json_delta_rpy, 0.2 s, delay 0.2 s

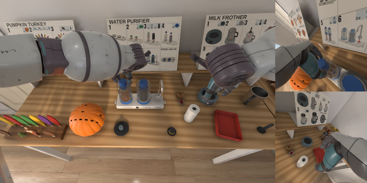R 476 -283 309, 0 0 -100, 18 -98 0, 72, tips 21 12 153, 30 104 155, 6 105 155. L 766 59 222, -1 0 -100, -79 -61 0, 57, tips 22 -19 153, 30 -97 155, 5 -97 154. Camera 272 104 741, 60 -15 -79, -30 -95 -4

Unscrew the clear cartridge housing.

{"right": {"grip": 0.61}, "left": {"position": {"x": -0.9, "y": 0.8, "z": 0.6}, "rotation": {"roll": 0.2, "pitch": 0.1, "yaw": -20.1}}}
